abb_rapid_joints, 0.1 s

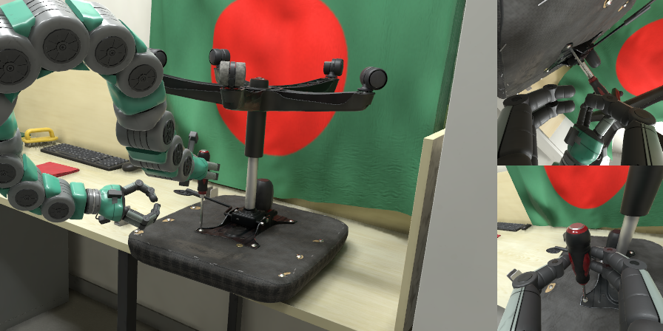R joints 17 10 13 31 -42 -14 90, 776 -335 236, 95 14 -29, 14 -99 -2, 25, tips 0 -21 144, 12 21 146, -12 21 145. L joints -30 16 -12 30 5 -24 -114, 683 -266 157, 75 -65 -13, 57 53 63, 12, tips 0 15 129, 12 -14 130, -12 -14 130. Camera -406 -931 591, 90 36 -25, 39 -92 7
T_ROB_R: MoveAbsJ [16.7,10.2,12.5,30.9,-42.2,-14.0,89.8], vmax, fine, tool0;
T_ROB_R: g_MoveTo 24.8;
T_ROB_R: Set_thumb [0.0,-21.0,144.4];
T_ROB_R: Set_index [11.5,21.1,145.8];
T_ROB_R: Set_middle [-11.5,20.7,145.5];
T_ROB_L: MoveAbsJ [-29.7,15.8,-12.2,30.3,5.1,-24.1,-113.6], vmax, fine, tool0;
T_ROB_L: g_MoveTo 12.3;
T_ROB_L: Set_thumb [0.0,15.3,129.2];
T_ROB_L: Set_index [11.5,-14.3,130.2];
T_ROB_L: Set_middle [-11.5,-13.9,130.3];

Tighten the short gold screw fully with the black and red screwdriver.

T_ROB_R: MoveAbsJ [14.2,9.8,9.6,32.0,-25.2,-15.6,84.9], vmax, fine, tool0;
T_ROB_R: g_MoveTo 10.3;
T_ROB_R: Set_thumb [0.0,6.7,131.4];
T_ROB_R: Set_index [11.5,-2.4,135.9];
T_ROB_R: Set_middle [-11.5,0.5,137.5];
T_ROB_L: g_MoveTo 12.4;
T_ROB_L: Set_thumb [0.0,15.4,129.2];
T_ROB_L: Set_index [11.5,-14.4,130.2];
T_ROB_L: Set_middle [-11.5,-13.9,130.2];
